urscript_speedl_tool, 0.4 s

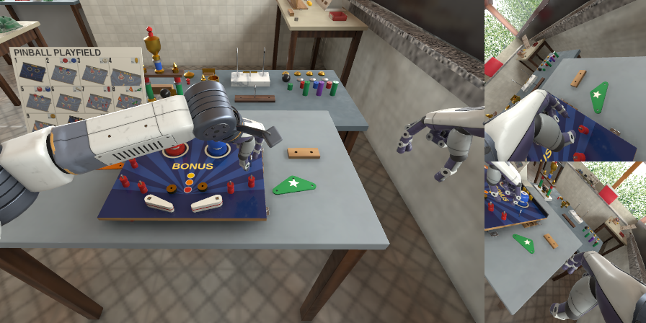R 351 323 338, 0 100 0, -32 0 95, 67, tips 15 5 125, 24 88 126, 6 88 125, -10 40 66, -21 39 60. L 20 393 412, 3 100 3, -50 4 -86, 15, tips 15 -26 125, 15 -68 125, 7 -44 74, -10 -40 66, -22 -39 60. Base. Head -13 44. Camera 1329, 0 69 72, 100 0 0

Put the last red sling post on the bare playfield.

speedl(in_tool([0.000, 0.000, 0.000, 0.00, 0.00, 0.00]), a=5) # right
rq_move(75) # right
set_thumb([0.000, 0.000, 0.000]) # right
set_index([0.000, 0.000, 0.000]) # right
set_middle([0.000, 0.000, 0.000]) # right
set_ring([0.000, 0.000, 0.000]) # right
set_little([0.000, 0.000, 0.000]) # right
speedl(in_tool([0.000, 0.000, 0.000, 0.00, 0.00, 0.00]), a=5) # left
rq_move(214) # left
set_thumb([0.000, 0.000, 0.000]) # left
set_index([0.000, 0.000, 0.000]) # left
set_middle([0.000, 0.000, 0.000]) # left
set_ring([0.000, 0.000, 0.000]) # left
set_little([0.000, 0.000, 0.000]) # left
set_base([0.041, 0.169, 0.165])
set_head([0.00, 0.00])
